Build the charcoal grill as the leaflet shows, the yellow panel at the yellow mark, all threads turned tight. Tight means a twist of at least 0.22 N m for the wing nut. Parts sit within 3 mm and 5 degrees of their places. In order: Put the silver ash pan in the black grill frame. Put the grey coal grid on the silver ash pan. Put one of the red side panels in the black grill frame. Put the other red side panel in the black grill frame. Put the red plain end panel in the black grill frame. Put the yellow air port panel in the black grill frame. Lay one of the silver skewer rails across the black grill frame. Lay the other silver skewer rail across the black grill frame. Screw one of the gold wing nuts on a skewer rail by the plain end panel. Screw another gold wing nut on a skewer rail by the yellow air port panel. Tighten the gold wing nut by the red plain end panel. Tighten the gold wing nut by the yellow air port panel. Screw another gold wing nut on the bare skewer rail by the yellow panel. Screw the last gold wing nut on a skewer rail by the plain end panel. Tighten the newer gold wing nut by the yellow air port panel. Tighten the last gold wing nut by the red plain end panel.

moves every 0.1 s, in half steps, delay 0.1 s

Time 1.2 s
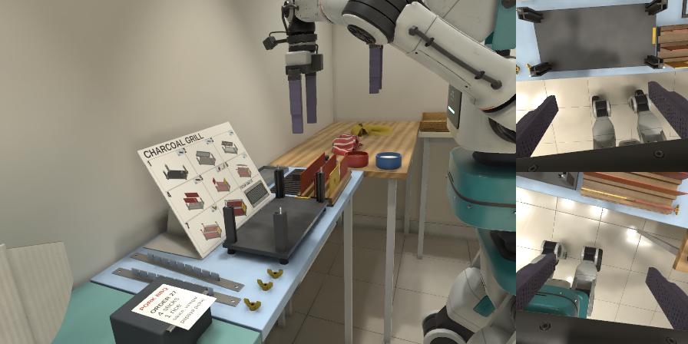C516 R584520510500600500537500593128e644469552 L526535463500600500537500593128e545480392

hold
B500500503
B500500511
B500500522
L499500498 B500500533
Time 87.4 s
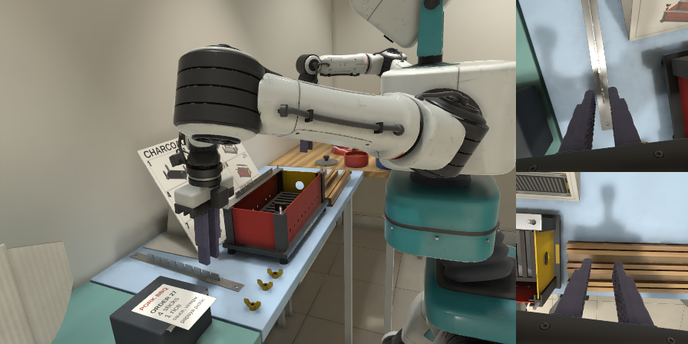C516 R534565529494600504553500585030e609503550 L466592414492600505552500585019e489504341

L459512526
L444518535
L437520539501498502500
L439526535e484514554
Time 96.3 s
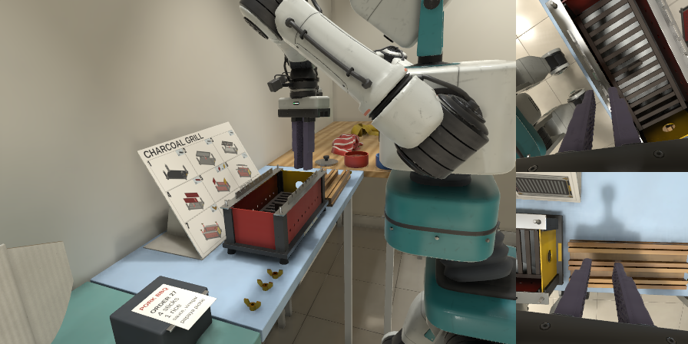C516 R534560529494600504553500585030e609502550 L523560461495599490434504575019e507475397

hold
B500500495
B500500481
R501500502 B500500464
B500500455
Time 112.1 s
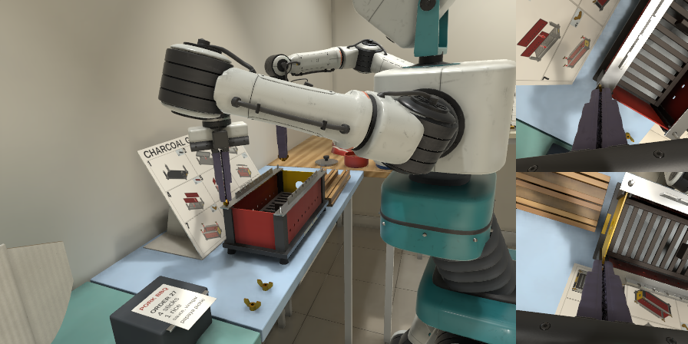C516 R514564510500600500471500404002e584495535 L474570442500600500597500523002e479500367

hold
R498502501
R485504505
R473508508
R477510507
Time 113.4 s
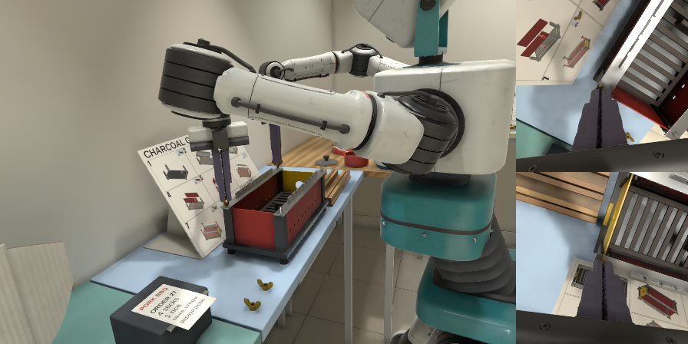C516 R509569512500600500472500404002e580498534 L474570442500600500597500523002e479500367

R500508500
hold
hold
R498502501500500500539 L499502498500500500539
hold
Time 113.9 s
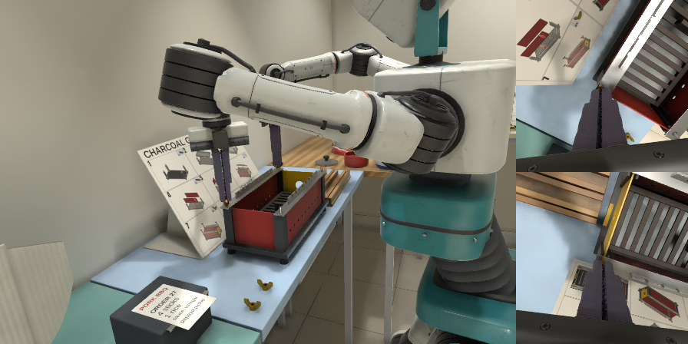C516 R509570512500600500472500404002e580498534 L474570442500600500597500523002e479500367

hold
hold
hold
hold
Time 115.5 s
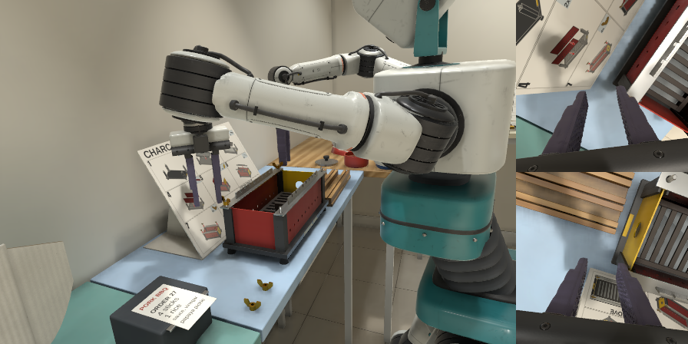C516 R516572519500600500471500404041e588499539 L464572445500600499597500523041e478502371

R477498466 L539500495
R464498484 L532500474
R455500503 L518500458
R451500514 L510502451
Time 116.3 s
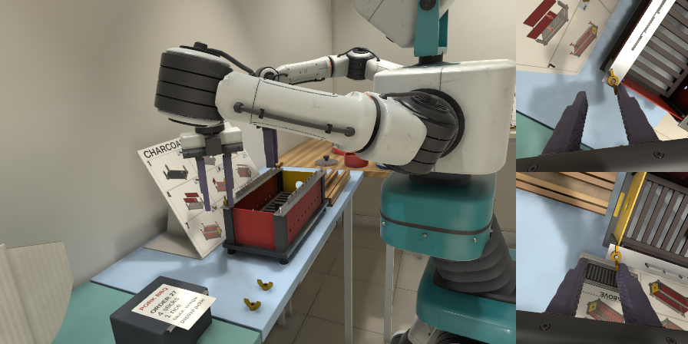C516 R505572518500600500472500404042e578501534 L470572436500600500597500523042e479502361

R537500518 L466500527
R545500501 L481500540e497492541
R543500484 L495500545
R533500471 L509498542
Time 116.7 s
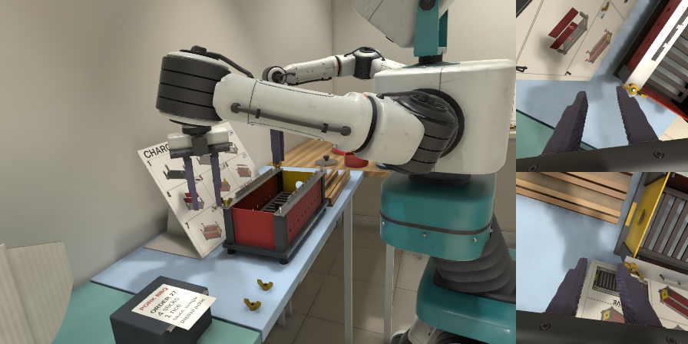C516 R512572522499600500471500404041e586500538 L463572440501600499597499523041e478502367

R514500465e502486495 L523500531
R494500459e485488487 L535500514
R477500466 L539500495
R463500482 L532500474
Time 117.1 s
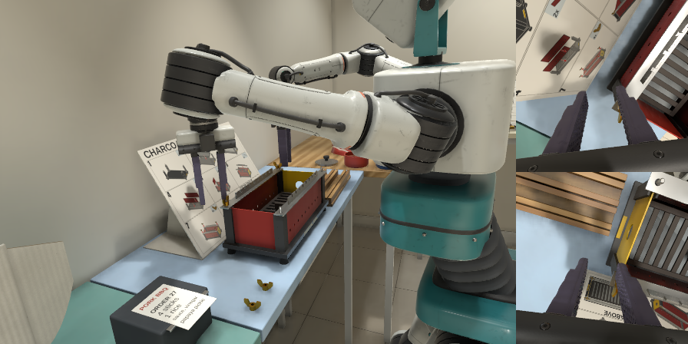C516 R515572516500600501471501404040e587498538 L467572446500600499597500523041e478501372

R457500503 L518500458
R453500513 L510500451
R465500525 L495500456
R487500537 L473500471
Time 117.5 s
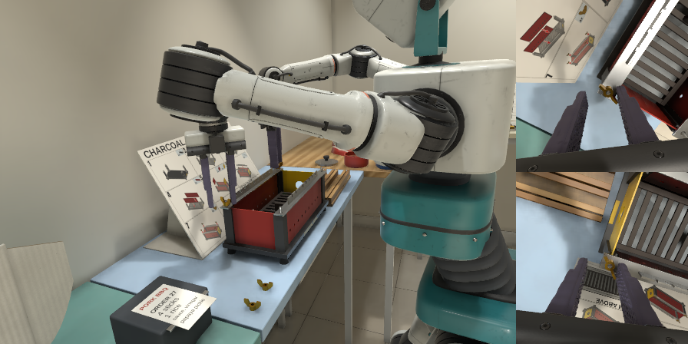C516 R507572515500600500471500404041e579499534 L472572439500600500597500523041e479501364

R508500540 L464500488e501500493
R524500533 L461500507e500496513
R537500518 L468500526e497498530
R545500501 L479500541e495498542
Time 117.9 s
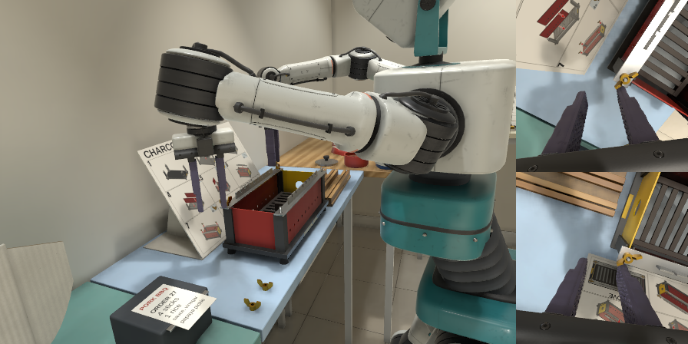C516 R507572522500600500471500404042e581501535 L466572436500600500597500523041e479502362

R543500484 L493500545
R533500471 L509500542
R514500465 L525500530
R494500459 L537500513
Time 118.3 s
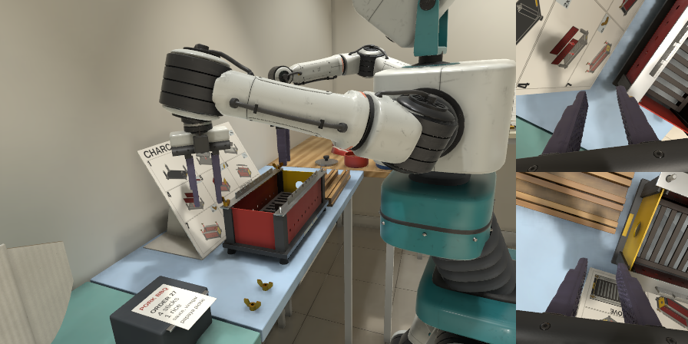C516 R516572519499600500471500404041e588499539 L464572445500600499597500523041e478501371

R477500466 L539500495
R464500484 L530500475
R454500502498496501500 L518500458502496499500
R451500512499492503500 L512500450499490498500e506496451
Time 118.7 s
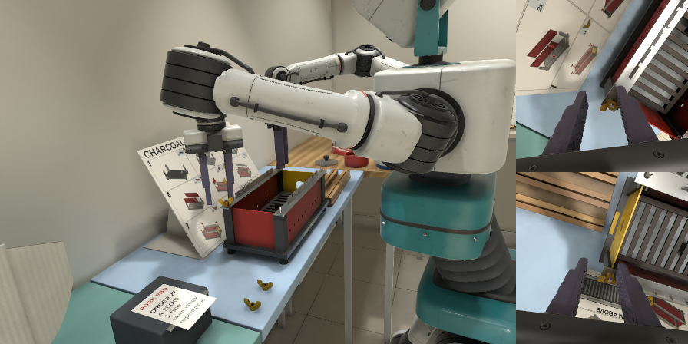C516 R512572514501600500471500404041e583499536 L471572444499600500597501523041e478501369

R465500523500488500500 L498500454499488498500
R483500535500486500500 L478500468500486500500
R501500539501486502500 L467500482498486501500
R518500534501488502500 L462500500497486499500
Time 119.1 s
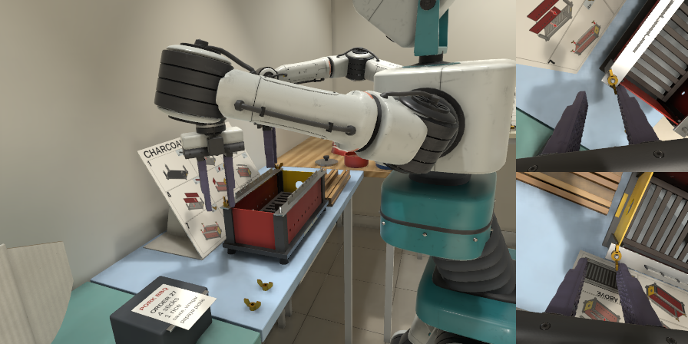C516 R504572518500600499480499402042e578501533 L471572435500600501595500531042e479501360

R532500520502488499500 L466500518500486500500
R539500508502486499500 L475500532500486500500
R539500495500486500500 L487500537501486502500
R534500482500486500500 L501500539501488502500
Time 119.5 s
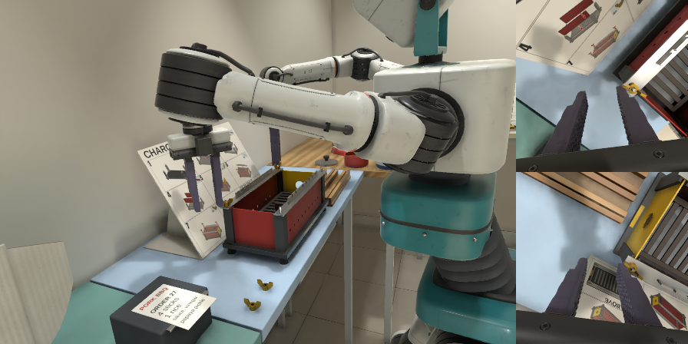C516 R510572522500600500490500401041e584501537 L464572438501600500591499541041e478501364

R519500469500486500500 L517500532501488502500
R502500462499486498500e491490491 L532500520500486500500e503486516
R481500465499486498500 L540500501500486500500
R458500478500486500500 L540500472500486500500
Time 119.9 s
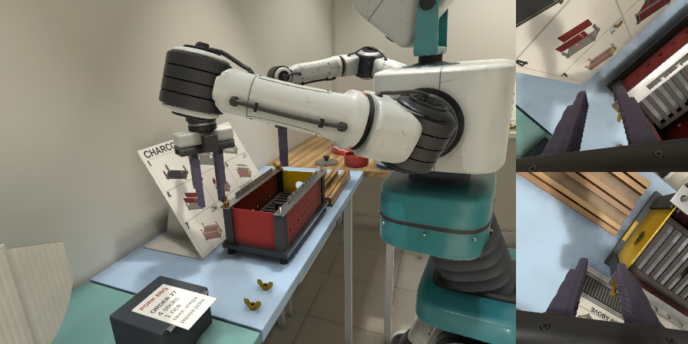C516 R514572517500600500500500400041e586500538 L467572445500600500586500550041e478500371

R459500484498482501500 L530500470502480499500
R480502481498472501500 L521504492501472497500
R504504485500474500500 L511504510499476498500
R506502495 L505502511497488499500
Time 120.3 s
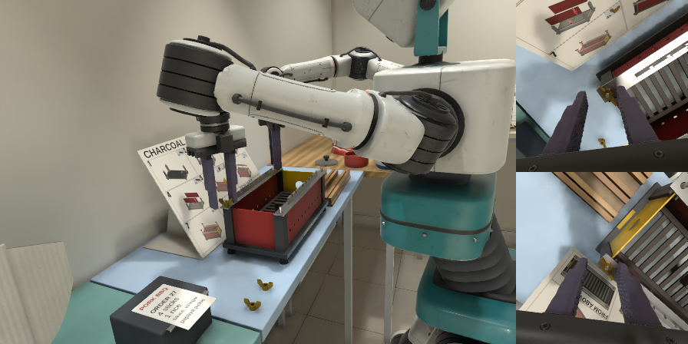C516 R508572512500600500516500401041e580501535 L473572441500600501577500564041e479499366

R502500499500498500500 L502500504500496500500
hold
hold
R500500500500500500471 L500500500500500500471
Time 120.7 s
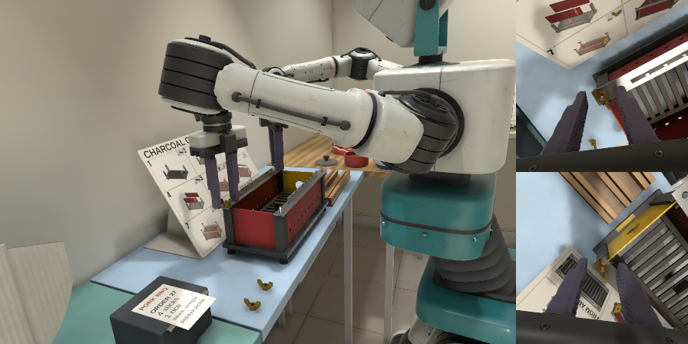C516 R509572512500600500521500402041e580501535 L474573442500600500574500568041e479499368

hold
hold
hold
hold
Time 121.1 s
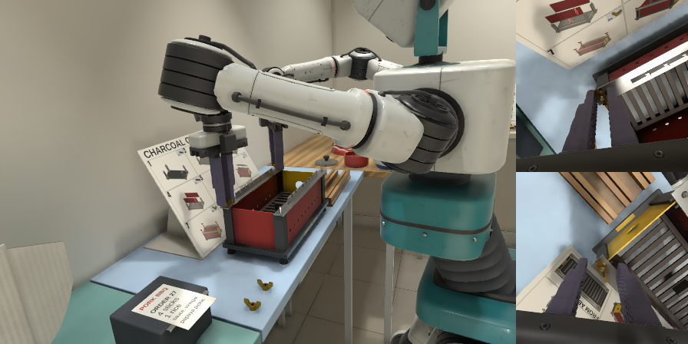C516 R509572512500600500521500402036e580501535 L474572442500600500573500568013e479499368

hold
hold
hold
R500500500500524500500 L500500500500526500500
R500500500500568500500 L500500500500568500500e498506501
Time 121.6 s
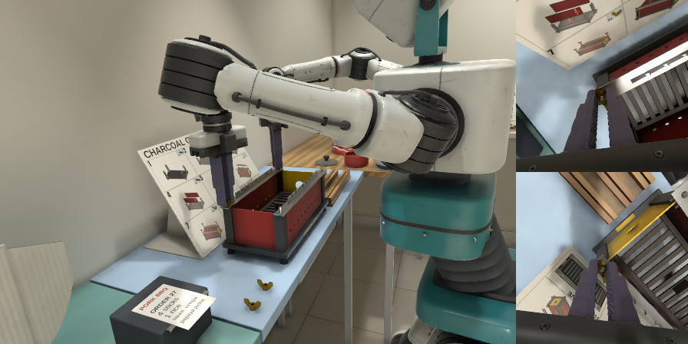C516 R509572512500600500521500402013e580501535 L474572442500600500574500568013e479499368

R500500500500596500500 L500500500500596500500
R500500500500606500500 L500500500500606500500e497510499
R500500500500608500500 L500500500500608500500
R500500500500606500500e500478491 L500500500500608500500
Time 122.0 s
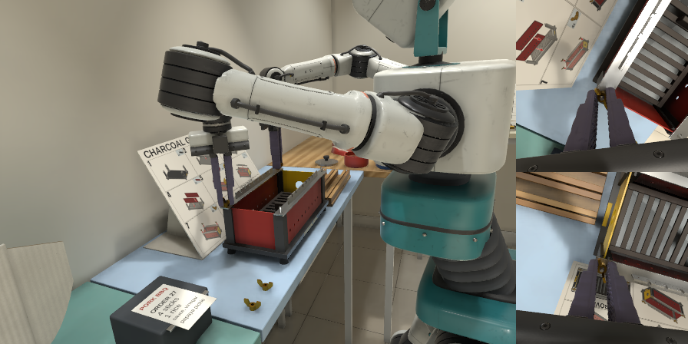C516 R509572512500600500458500409013e580499534 L474573442500600500600500510013e478501367

R500500500500606500500 L498500501500608500500
R500500500500608500500 L498500501500608500500e497508499
R500500500500608500500 L500500500500608500500
R500500500502608499500 L499500498501608502500
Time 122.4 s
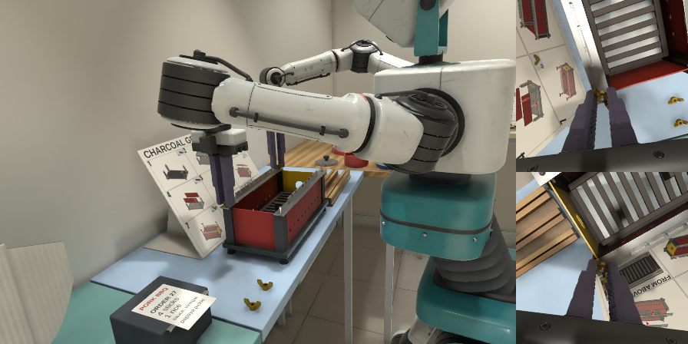C516 R509572512500600500405500468016e580495532 L474572442500600500575500434016e478504367

R500500500502586499500 L499500498501586502500
R498500501500544500500 L500500500500544500500e501498497
hold
hold
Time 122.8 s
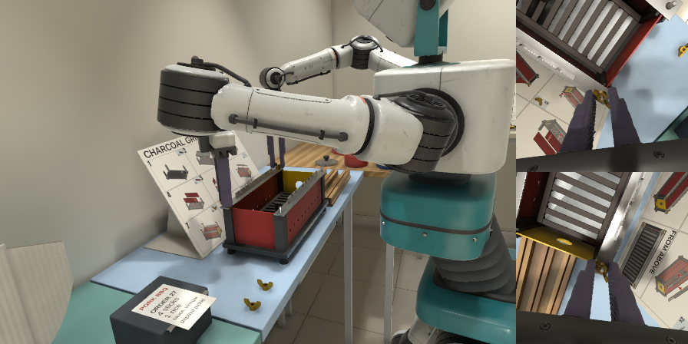C516 R509572512500600500403500522018e580492531 L474573442500600500529500404018e477505367

hold
R498500501500506500522 L500500500500506500522
hold
hold
hold
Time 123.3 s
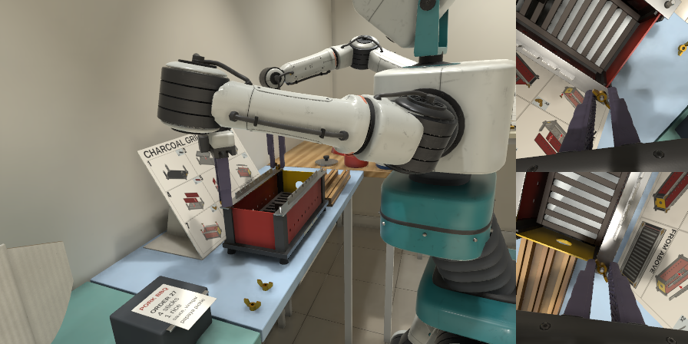C516 R509572512500600500403500523022e580492531 L474573442500600500528500404020e477505367

hold
hold
hold
hold
R502470499 L499472498500500500474
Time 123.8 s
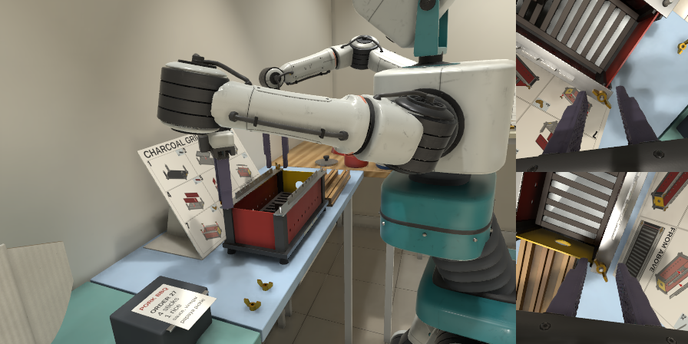C516 R509572512500600500403500525040e580492531 L474572442500600500526500403041e477505367

R505444502500494500500 L503448492500502500500
R512448507500466500500 L519462465500512500500
R519466513500434500500 L533492438500524500500
R524474518500418500500 L532514436500532500500
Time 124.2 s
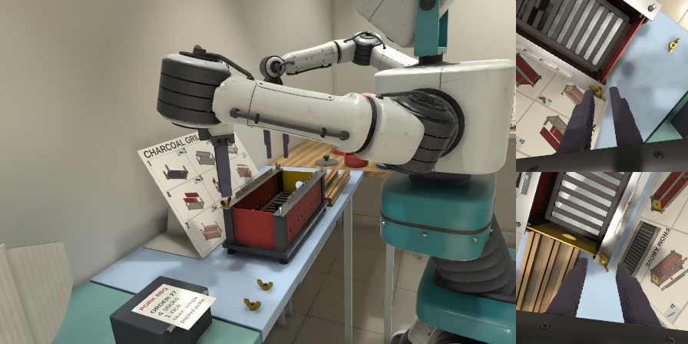C516 R510564513500600500401500514040e582489531 L476565439500600500522500402014e478503364

R528474522500414500500e530500517 L529526444500534500500
R534476526500412500500 L529536444497534499500e510518447
R540478528499412498500 L530542437497536499500e514520445
R533486524499414498500 L534544435499536498500
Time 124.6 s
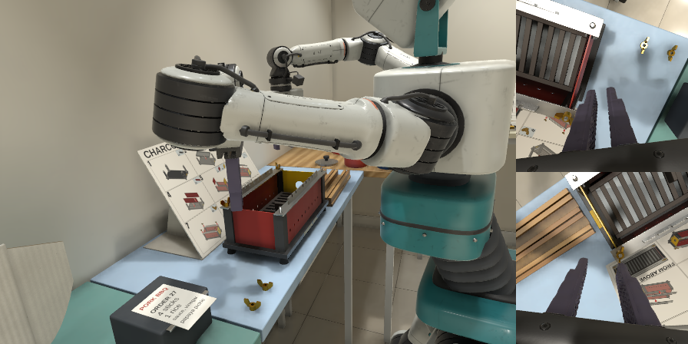C516 R516558517499600500413500451040e590490535 L483571425499600500497500400015e480507350

R525494519500414500500 L534544435499534498500
R520498515500412500500 L532542436500534500500
R520498515500412500500 L531542439500534500500
R524500518502414499500 L525534450499526498500
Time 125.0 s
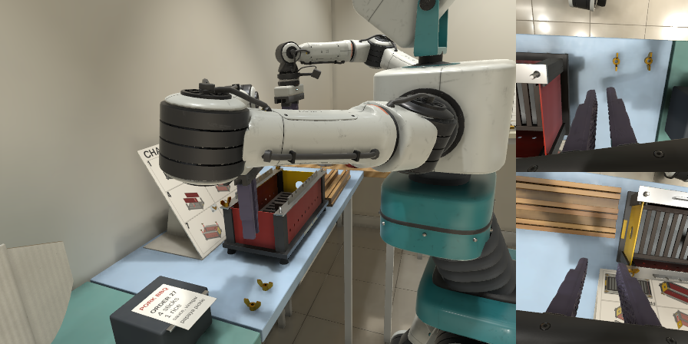C516 R522556522500600500462499408040e596493540 L490580411500600500470500405015e485514336

R527502520502414499500 L519524465497518499500
R531500523500412500500e531512514 L509512482498510501500
R532500525500412500500e533510513
R532500525500414500500e530514512
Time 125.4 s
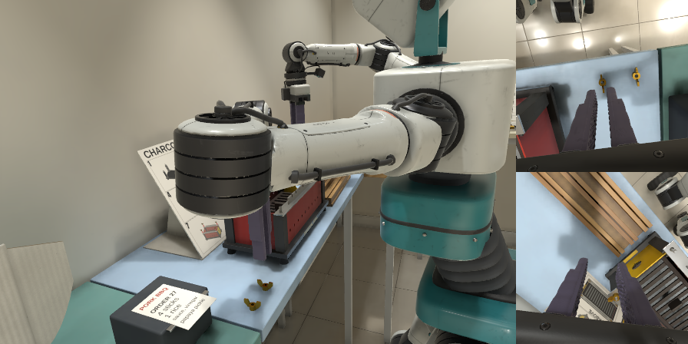C516 R528556526500600500527500404040e601497543 L494586403500600500455500411015e490518328

R531502523499414498500e530518512
R531500523499412498500e529516510
R531498523500412500500e531514510
R533500522500412500500e533514509
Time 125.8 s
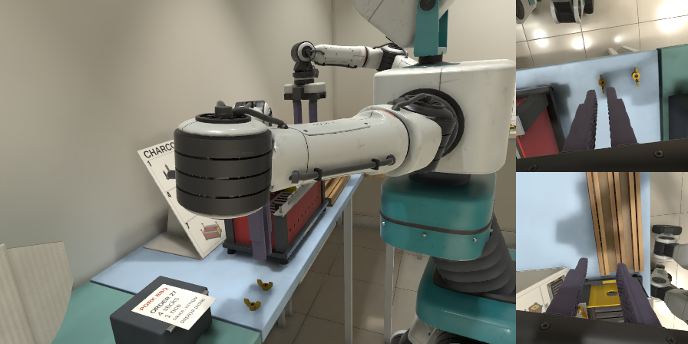C516 R535556532500600500581500442040e608500546 L494586403500600500455500411015e489518328

R533502522502412499500
R531500523502414499500
R531500523499414498500
R532500525499412498500
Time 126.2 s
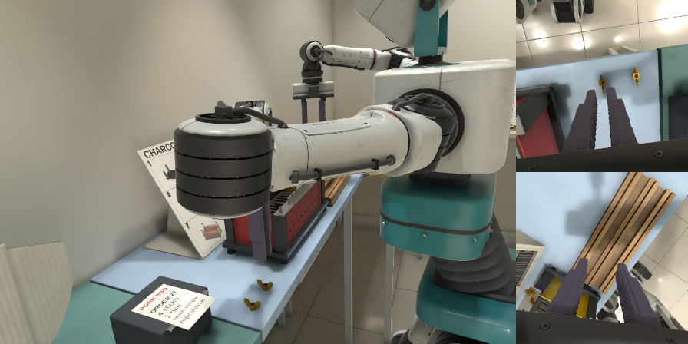C516 R542556537499600500600501505040e616504548 L494586403500600500455500410015e489518328

R532500525500412500500
R531500523500414500500e532510503
R530500521502418499500e531506501
R524500518502432499500e522506501
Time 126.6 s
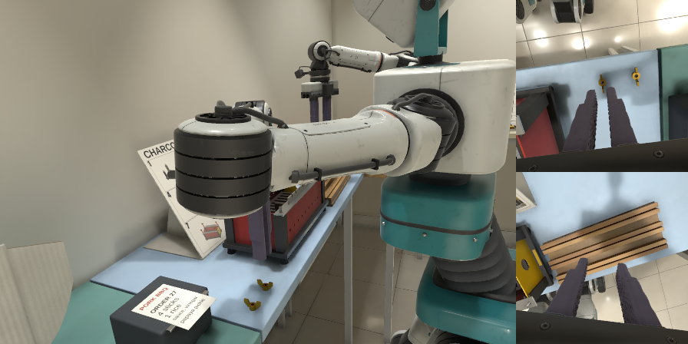C516 R549556542500600499576501566040e622507549 L494586403500600500455500410015e489518328

R517500512500450500500
R510500506500472500500
hold
hold
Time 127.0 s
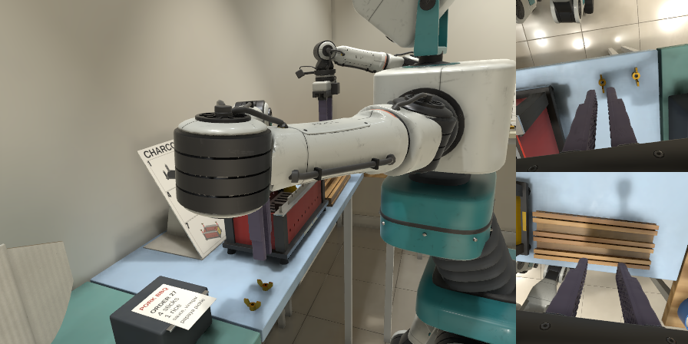C516 R553556545499600500545500589040e626509549 L494586403500600500455500410015e489518328

hold
hold
L499524498
L499550498500498500500
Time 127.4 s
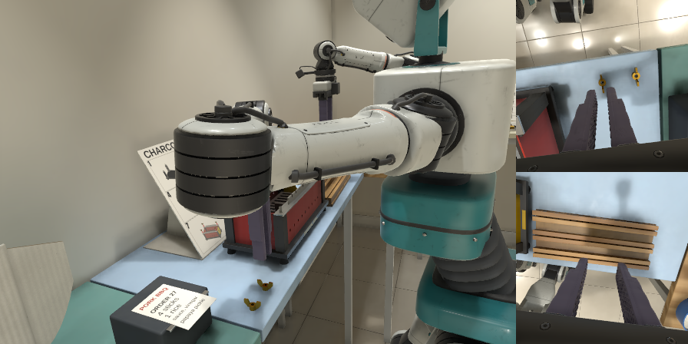C516 R554556545500600500544500590040e626509549 L494586403499600500455500410015e489518328

L500558500
L500554500502498499500
L500544500
L500532500
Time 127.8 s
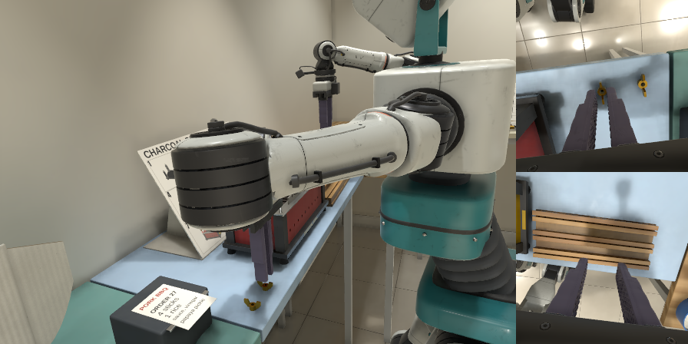C516 R553556545500600500545500590040e626509549 L494599403500600500457500410015e489521328

L500518500
hold
hold
hold
L498500501500500500485
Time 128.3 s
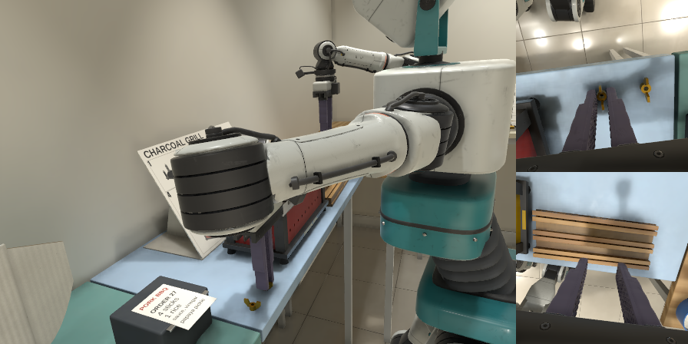C516 R553556545500600500545500590040e626509549 L494602403500600500457500410015e489523329

hold
hold
hold
hold
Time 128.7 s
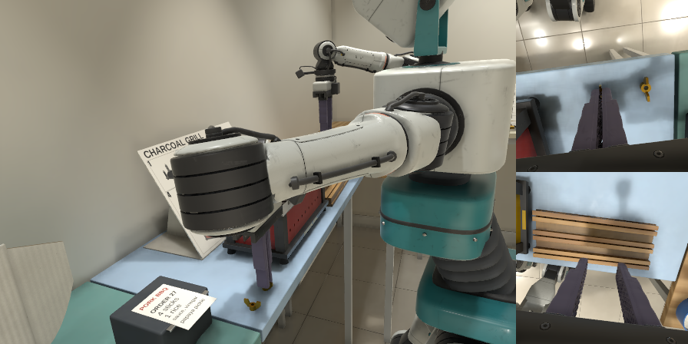C516 R553556545500600500545500590040e626509549 L494602403500600500457500410002e489523329

hold
L502476504e499488503
L506450508500504500500e498476505
L511430519498512501500
L515416528498518501500
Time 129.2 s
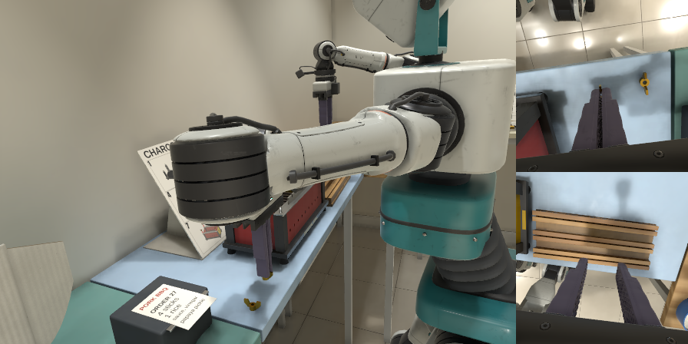C516 R554556545500600500545500589040e626509549 L495595404500600500455500411002e489520329

L518408534499520498500
L520410537499520498500
L524414546500522500500
L530422554500522500500
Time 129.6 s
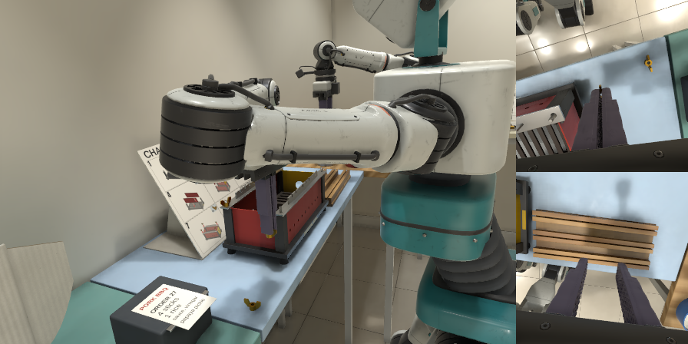C516 R553556545500600500545500589040e626509549 L499575412499600500441500419002e485512337

L536440567499524498500e481446582
L541458578501524497500
L545478585502524499500
L548492588502524499500
